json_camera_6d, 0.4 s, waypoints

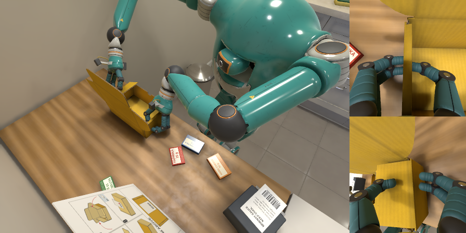R -250 -99 786, -3 100 3, -61 -4 79, 43, tips 0 -31 129, 12 29 131, -12 29 130. L -90 51 757, -39 85 35, -76 -51 41, 4, tips 0 10 128, 12 -11 130, -12 -11 129. Base. Camera 655, 1 -60 -80
{"right": {"position": [-0.250, -0.099, 0.786], "rotation": [-0.794, 0.000, -0.608, -0.608, -0.043, 0.793], "gripper": 0.043, "thumb": [0.000, -0.031, 0.129], "index": [0.012, 0.029, 0.131], "middle": [-0.012, 0.029, 0.130]}, "left": {"position": [-0.090, 0.051, 0.757], "rotation": [-0.528, 0.110, -0.842, -0.756, -0.512, 0.408], "gripper": 0.004, "thumb": [0.000, 0.010, 0.128], "index": [0.012, -0.011, 0.130], "middle": [-0.012, -0.011, 0.129]}, "base": [0.000, 0.000, 0.000]}

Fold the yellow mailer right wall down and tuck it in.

{"right": {"position": [-0.239, -0.084, 0.789], "rotation": [-0.766, 0.003, -0.643, -0.639, -0.105, 0.762], "gripper": 0.044, "thumb": [0.000, -0.031, 0.130], "index": [0.012, 0.030, 0.131], "middle": [-0.012, 0.030, 0.130]}, "left": {"position": [-0.090, 0.056, 0.763], "rotation": [-0.526, 0.092, -0.846, -0.757, -0.503, 0.416], "gripper": 0.000, "thumb": [0.000, 0.000, 0.122], "index": [0.012, -0.001, 0.124], "middle": [-0.012, -0.003, 0.126]}, "base": [0.000, 0.000, 0.000]}
